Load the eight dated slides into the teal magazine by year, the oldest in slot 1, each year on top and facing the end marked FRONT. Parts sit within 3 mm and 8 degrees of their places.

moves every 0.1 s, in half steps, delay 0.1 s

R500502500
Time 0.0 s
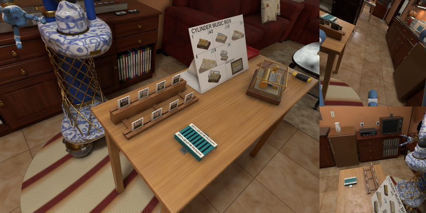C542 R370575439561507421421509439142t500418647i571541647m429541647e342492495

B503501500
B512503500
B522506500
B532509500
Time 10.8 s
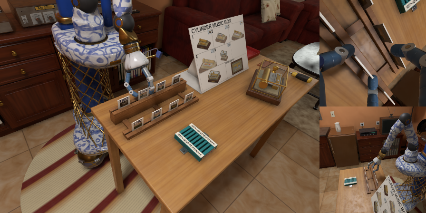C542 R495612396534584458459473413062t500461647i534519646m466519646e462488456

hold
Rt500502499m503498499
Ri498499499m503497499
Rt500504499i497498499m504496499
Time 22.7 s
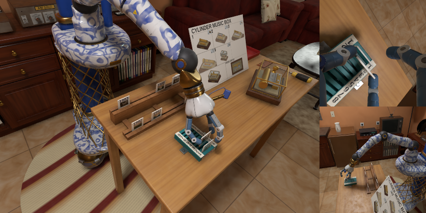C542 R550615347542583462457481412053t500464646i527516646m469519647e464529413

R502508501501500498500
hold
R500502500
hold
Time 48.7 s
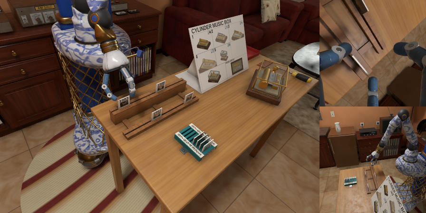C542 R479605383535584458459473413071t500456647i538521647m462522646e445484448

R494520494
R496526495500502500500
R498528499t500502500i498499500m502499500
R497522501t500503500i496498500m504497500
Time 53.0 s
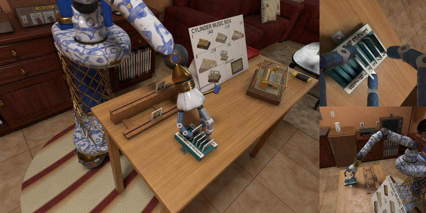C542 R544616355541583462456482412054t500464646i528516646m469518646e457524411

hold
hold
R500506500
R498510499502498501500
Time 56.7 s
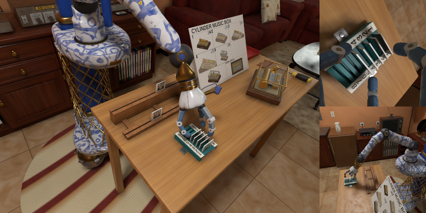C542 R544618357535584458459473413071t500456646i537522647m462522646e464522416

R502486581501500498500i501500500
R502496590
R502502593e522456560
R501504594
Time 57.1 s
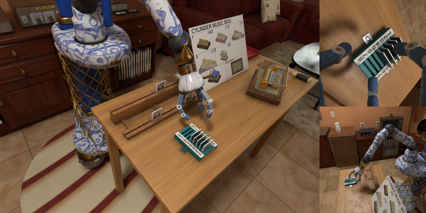C542 R545614375536583458458474413071t500456646i538522647m462522646e468511427

R500506593500498500500
R501506594
R501508592
R499510579502502501500e506482536
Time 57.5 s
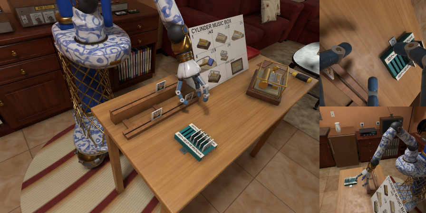C542 R545614393537583458459474413071t500456646i538522647m462522646e474503443

R497514563e486492492
R496514545502500501500e468506445
R500504523501500498500e461512432
R502498508e474506461
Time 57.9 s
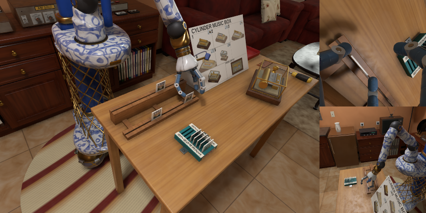C542 R545616408537583458458474413071t500456646i538522647m462522646e472502442

hold
hold
hold
hold
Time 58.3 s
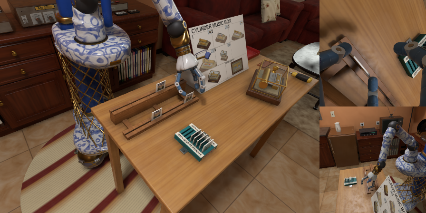C542 R545615408537583458458474413071t500456646i538522647m462522646e469503437

R496510495498500503500
R492520490497500505500
R494530491498500503500e494526464
R496532495t500502500i498499500m502499500e482540438
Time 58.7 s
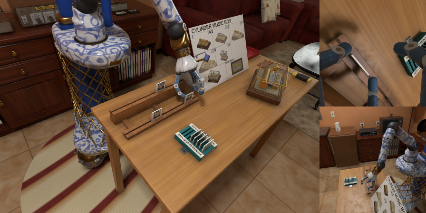C542 R544618407535583457459472413071t500456646i538522647m462522646e470504437

R499526495t500503500i496498500m504498500e482534449
R498516499t500502500i498499500m502499500e490522470
R499508502t500503500i496498500m503498500e494508487
R500504500t500500501i500501500m499500500
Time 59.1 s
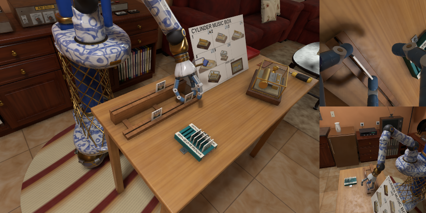C542 R544622406535583457459472413066t500458646i536520647m465521646e468512426

Rt500499500i501501500
Rt500499500
Ri501500500
R501496503
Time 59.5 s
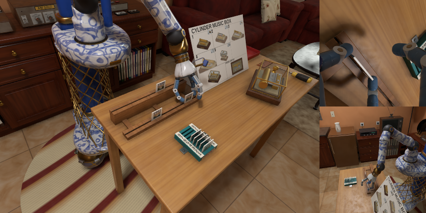C542 R544623406535583457459472413067t500458647i536521647m464520646e467512425

R502492504i499499500
Rt500504499i495497499m504498499
Rt500502500i499499500m501499500
Rt500503499i496498499m504498499
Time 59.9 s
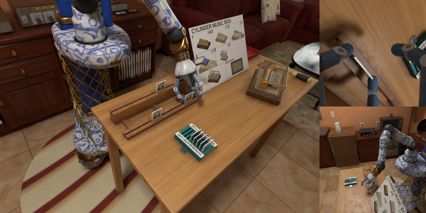C542 R544621407535583457459472413063t500460646i533519646m466520646e467511426

Rt500501500i499499500m501500500
Rt500504500i496498500m504498500
Rm503498501
Rt500501500i500500501m500500501
Rt500502499i498499499m503498499
hold
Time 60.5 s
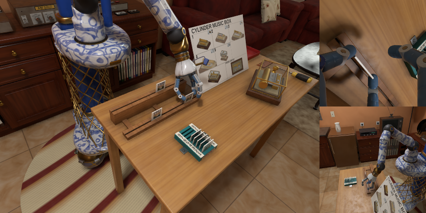C542 R544621407535583457459472413056t500463646i530517647m468519647e467511426

Rt500503500i496498499m504497499
hold
Rm502497500
hold
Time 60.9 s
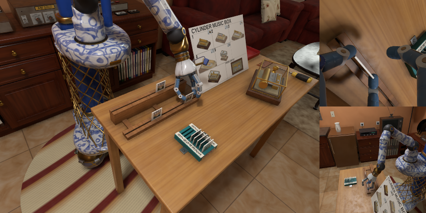C542 R544621407535583457459472413053t500464646i527516646m470519646e467511426

hold
R500492500
R499482497
R498470487501500498500
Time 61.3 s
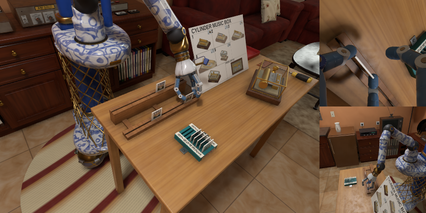C542 R544621407535583457459472413053t500464647i526515646m469519647e467511426

R499462471502500497500
R496470444502500497500
R494484421503500495500
R494494410503500495500
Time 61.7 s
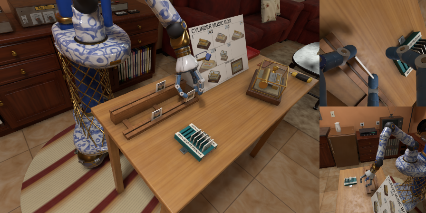C542 R543613400536583457458474413053t500464647i526515646m469519647e462507426

R493500407503500495500
R493502407
R493502407500500496500
R494504410501500494500e471536459
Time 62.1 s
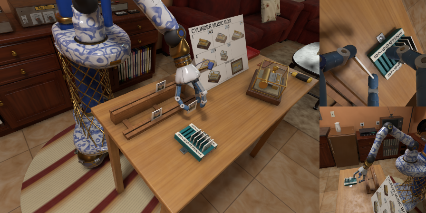C542 R543612383539583460458477412052t500464647i526515646m469519647e457511419

R493506414501500494500e469542458
R493510426500500496500
R495516443500500496500
R497518466m502496499
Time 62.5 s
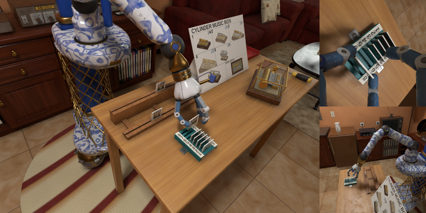C542 R541613362541582461457480412052t500464647i526515646m469519647e451520411

R499518486
hold
hold
hold
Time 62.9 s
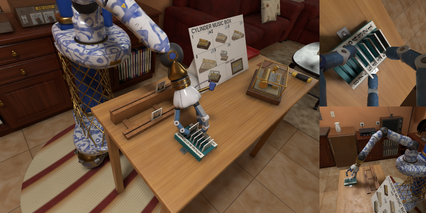C542 R541616357542582461457481412053t500464647i526515646m469518646e451524408

hold
R500504500
R498506499
R497508498
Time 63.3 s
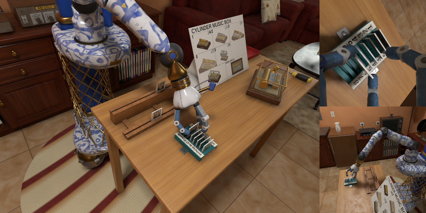C542 R541617357542582461457481412053t500464647i526515646m469518646e451524409

R497508498
R497508498
R497506498
R497506498499500502500
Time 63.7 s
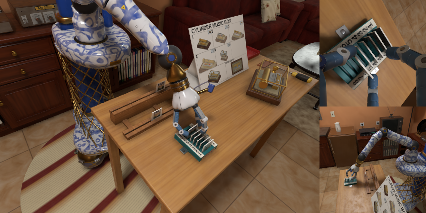C542 R541618357542582461457481412053t500464647i526515646m469518646e451525408

R500508500497500505500
R503512502493500508500
R504512505493500508500
R498498499500500500500
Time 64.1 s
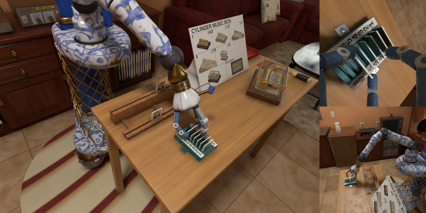C542 R541619357540582459458476413053t500463647i526515646m469518646e453525409

hold
hold
hold
hold
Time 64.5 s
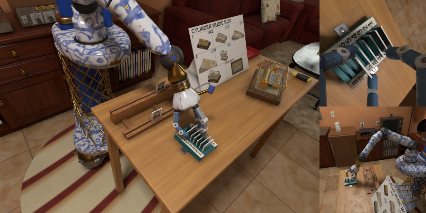C542 R541619357540582459458477412053t500463647i526515646m469518646e453524409

hold
R500502500499500502500
R502504501498498503500
R503508502499496506500
R504512505498498508500
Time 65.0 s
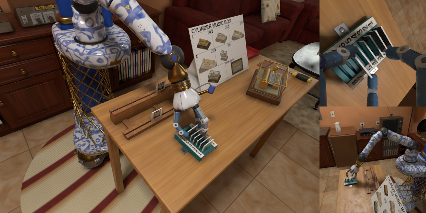C542 R541619357539582459458476412053t500463647i526515646m469518646e454525409

R504512505496500507500
R503512502495500504500
R502512501495500504500
R501512503
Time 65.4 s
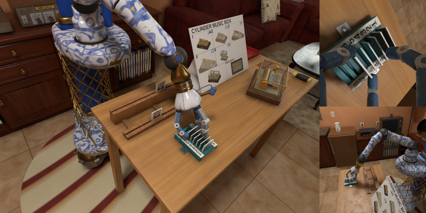C542 R542621357536583457460472413053t500463647i526515646m469518646e457526410

R501510503499500502500
R500506500
hold
hold
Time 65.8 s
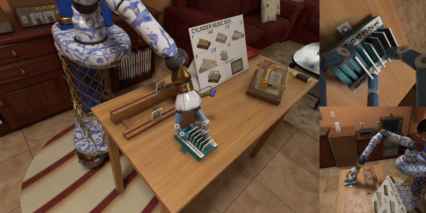C542 R542622357535583456461470413052t500464647i526515646m469518646e458526411

Rt500502500m501498500
Rt500501500m500499500
Rt500499500i501500500m499500500
Rt500498500i502501500m498501500
Rt500497500i503502500m498501500
Ri503502500m498501500
Rt500498500
Rt500499500i504502501
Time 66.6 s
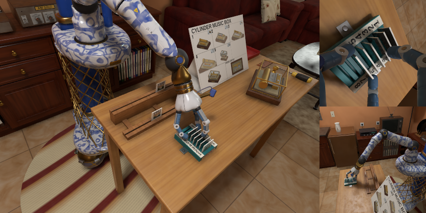C542 R542623357535583456461470413058t500461647i529517646m467519646e458526411

R500498500t500497500i507504501m496502500
R500490500t500496500i507504501m495502500
R496476507m496502500
R490462520i503502500
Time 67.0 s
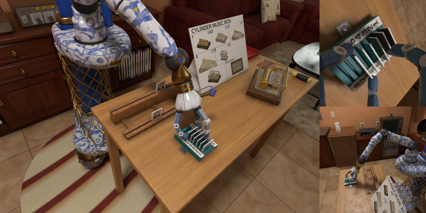C542 R542622357535583456461470413065t500459647i534520646m465521646e458526411

R481456540
R469462563502502501500e474432531
R459470580e473428537
R455478590
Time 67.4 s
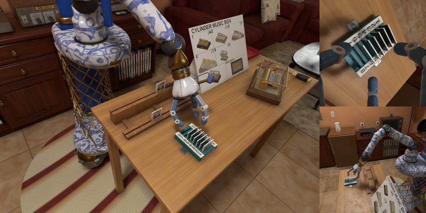C542 R537613366535583456460470413071t500456647i538522647m462522646e454514416

R452484595504500500500
R451486597
R452486595
R452486595
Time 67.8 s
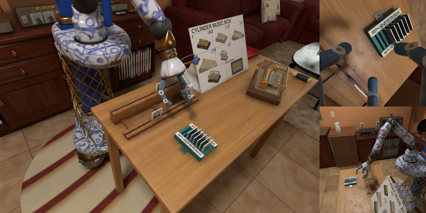C542 R527608386535583457460471413072t500456647i538522647m462522646e449499426

R454490591503502502500
R458496582e478468540
R465502565e471484513
R476504544e467504480
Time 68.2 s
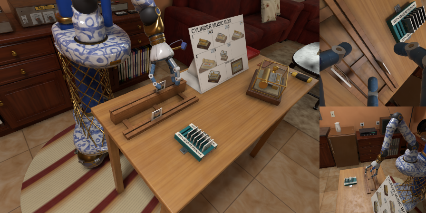C542 R517605405535583457459472413072t500456647i538522647m462522646e445490436

R488504523e472510473
Re485506486
hold
hold
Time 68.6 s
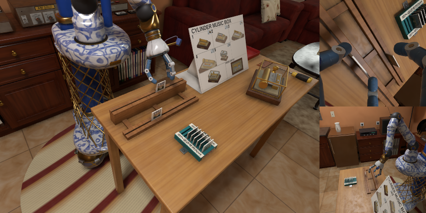C542 R513605411534584457459472413072t500456647i538522647m462522646e440492432

R496510500503500499500e489508484
R490518497e480522464
R492524493e479534454
R498528496t500502500i498499500m502499500e482542452
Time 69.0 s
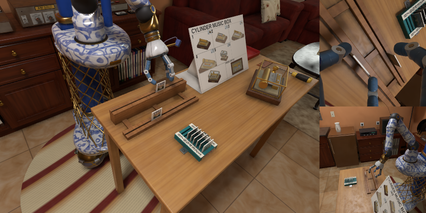C542 R512607411534584458459473413072t500456647i538522647m462522646e438495427

R498522499t500504499i496497499m504498499e488534462
R500516500t500502500i498499500m501499500e493520477
Rt500503500i497498500m503498500e496508491
R500504500t500500501i501500501m500500501
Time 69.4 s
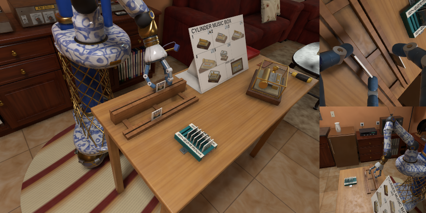C542 R512611410534584458460473413066t500459646i535520646m465521646e435502419

Rt500499500i501500500
hold
Rt500501500i499500500m501500500
hold
R498504499t500503500i498499500m502499500
Rt500506500i496497500m504497500
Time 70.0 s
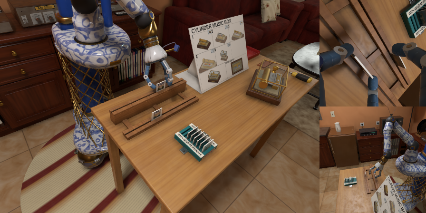C542 R512611410534584458460473413065t500460647i535520647m465520647e435503418

Ri496497500m504497500
Rt500504500i496498500m504497500
Rt500503499i497498499m504498499
hold
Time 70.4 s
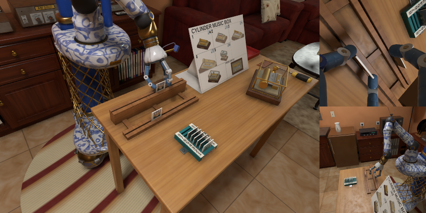C542 R512612410534584458460473413057t500464647i532518647m468519647e435503418

Rt500504499i497498499m505496499
Rt500504499
hold
hold
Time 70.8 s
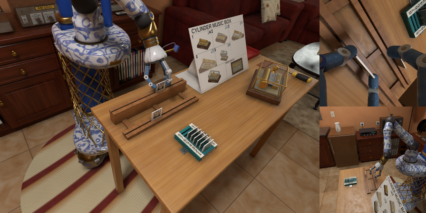C542 R512612410534584458460473413054t500465647i529516646m469519647e435503418

R500492500
R502480497501500498500
R509468485
R517462464501500498500m503495499
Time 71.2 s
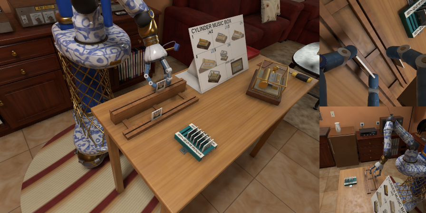C542 R512609410534584458459473413053t500465647i528516646m470519647e434501420

R531476437502500497500
R545492415501500494500
R548506405
R548512405502500497500
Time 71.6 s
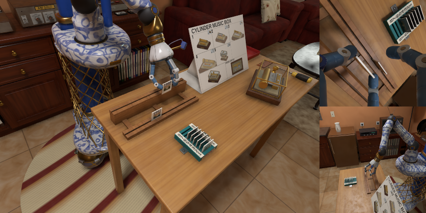C542 R519604397536584460459476412053t500465647i528516646m469519647e433501419

R548516405503500495500e513554459
R548522405501500494500e516562458
R545528406e521566461
R543532414500500496500e525566466
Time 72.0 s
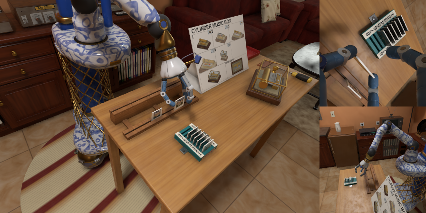C542 R530606377538584462458479412053t500465647i528516646m469519647e437513410

R535538430e524562472
R523542451498502496500
R512536472498502496500
R505526491499500497500
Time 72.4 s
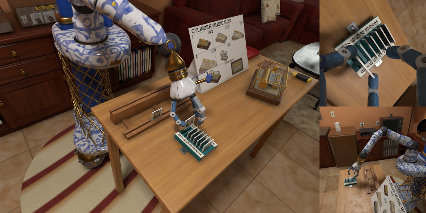C542 R538612362540584463458481411053t500465647i528516646m469519647e442527404

R501514498
R500508500
hold
hold
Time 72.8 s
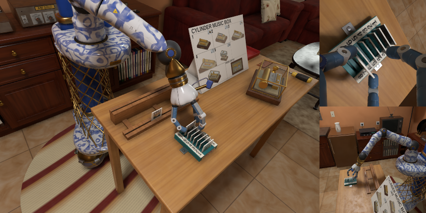C542 R539616360541583462457481412053t500465647i528516646m469519647e443529403

hold
R499508502
R501512503499502502500
R499512502
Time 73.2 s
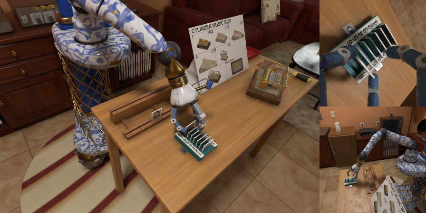C542 R539617360541583462457481412053t500465647i528516646m469519647e443530403

R497508498
R497506498
R497504498
R500508500498500503500
